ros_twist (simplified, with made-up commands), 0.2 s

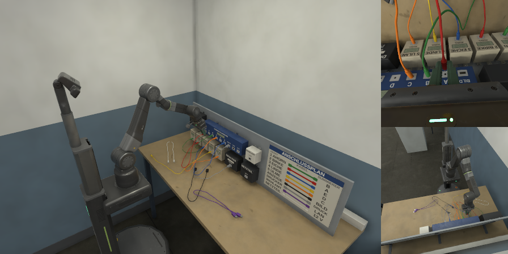R 699 9 223, 40 -2 -92, 3 100 0, 10. Base. Camera -244 -1195 1053, 50 74 -45, 82 -57 -3

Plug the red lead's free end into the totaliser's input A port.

twist: {linear: {x: 0.017, y: -0.001, z: -0.020}, angular: {x: 0.00, y: 0.00, z: 0.00}}
gripper: {position: 0.000}
cmd_vel: {linear: {x: 0.000, y: 0.000}, angular: {z: 0.00}}
